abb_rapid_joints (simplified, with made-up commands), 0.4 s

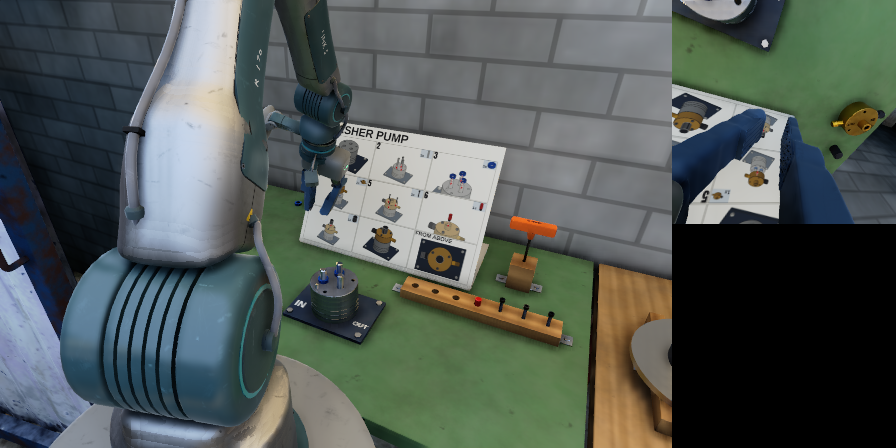R joints -14 33 111 27 24 -11, 569 184 161, 19 23 -95, -6 97 23, 22. Torso joints 253. Base. Camera -138 -213 601, 77 37 -52, 43 -90 -2
MoveAbsJ [-14.4,32.6,111.4,26.6,23.6,-10.9], v10, fine, tool0;
g_MoveTo 22.4;
Set_torso [252.9];
Set_base [0.0,0.0,0.0];

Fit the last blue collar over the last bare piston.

MoveAbsJ [-14.3,32.6,111.5,26.6,23.6,-11.1], v300, fine, tool0;
Set_base [6.3,98.5,0.0];
